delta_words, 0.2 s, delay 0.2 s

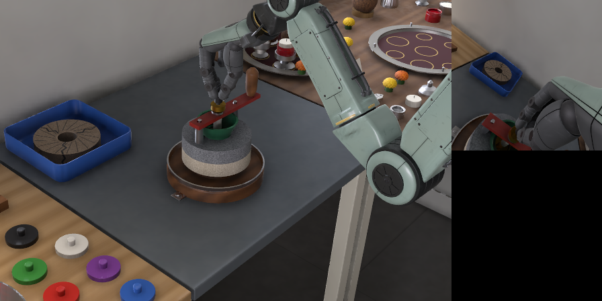R 17 656 1216, -4 100 3, -76 -4 65, 0, tips 19 47 148, 31 61 149, 8 66 149, -13 49 76. Base. Camera 854, 2 55 84, 100 -4 0

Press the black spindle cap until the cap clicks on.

R right 1 up 24 near 2 tipnear 1 tipright 1t501505499i500498500m500497500r500500501 B500500500
